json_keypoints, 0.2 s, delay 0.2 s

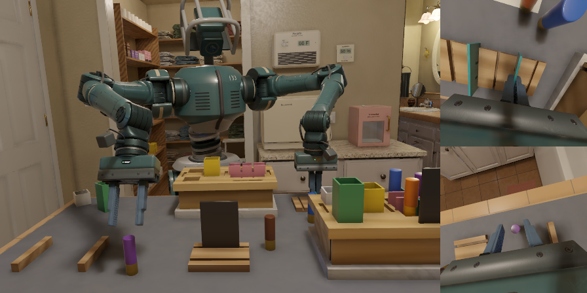R 670 -388 122, 46 -19 -87, -40 -92 -1, 41. L 527 141 47, 0 0 -100, -40 -92 0, 3. Base. Camera 1280 -406 365, -93 32 -18, 34 94 -4
{"right": {"points": [614.9, -365.1, 226.5, 682.3, -360.2, 122.6, 657.9, -416.2, 122.2]}, "left": {"points": [527.0, 141.0, 166.8, 522.1, 129.9, 46.9, 531.5, 151.4, 46.8]}, "base": [0.0, 0.0, 0.000]}

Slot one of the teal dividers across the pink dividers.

{"left": {"points": [525.7, 139.1, 193.8, 521.5, 129.6, 73.9, 529.6, 147.9, 73.8]}, "base": [0.0, -0.1, 0.000]}
